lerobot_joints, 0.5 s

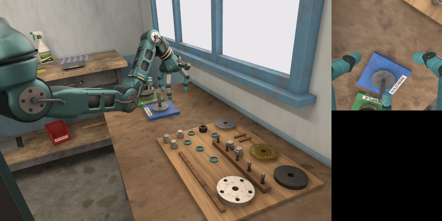R joints -41 61 76 -24 -104 -154, 541 345 134, 0 1 -100, -100 -3 0, 99, tips 0 -57 152, 50 29 152, -50 29 152. Torso joints 473. Base. Camera 286 -580 498, 20 88 -43, 96 -27 -10
{"j1.pos": -41.1, "j2.pos": 61.4, "j3.pos": 76.4, "j4.pos": -24.5, "j5.pos": -103.5, "j6.pos": -153.6, "grip.pos": 67, "thumb_x.pos": 0.0, "thumb_y.pos": -57.3, "thumb_z.pos": 152.3, "index_x.pos": 50.0, "index_y.pos": 28.9, "index_z.pos": 152.2, "middle_x.pos": -50.2, "middle_y.pos": 29.0, "middle_z.pos": 152.4, "t1.pos": 473.3, "forward.pos": 0.0, "left.pos": 0.0, "turn_left.pos": 0.0}

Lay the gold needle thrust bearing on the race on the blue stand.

{"j1.pos": -28.5, "j2.pos": 58.6, "j3.pos": 80.5, "j4.pos": -25.0, "j5.pos": -104.8, "j6.pos": -154.5, "grip.pos": 67, "thumb_x.pos": 0.0, "thumb_y.pos": -56.7, "thumb_z.pos": 152.2, "index_x.pos": 50.9, "index_y.pos": 29.6, "index_z.pos": 152.2, "middle_x.pos": -50.7, "middle_y.pos": 29.7, "middle_z.pos": 152.4, "t1.pos": 473.3, "forward.pos": -0.2, "left.pos": 0.0, "turn_left.pos": 0.0}
